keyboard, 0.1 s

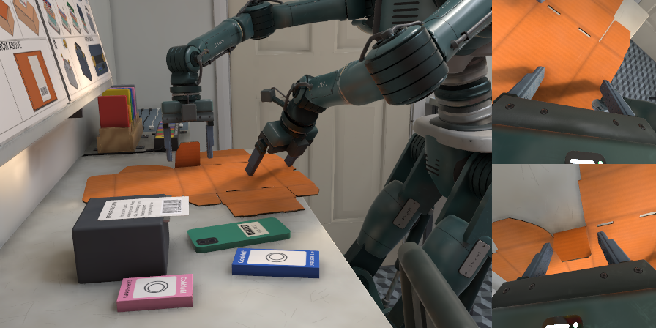R -133 268 1098, 2 99 -12, 98 1 22, 80. L 47 284 1053, -37 78 50, 80 0 60, 99. Base. Camera 302, -1 26 97, 100 3 0

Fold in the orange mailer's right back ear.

R> w1
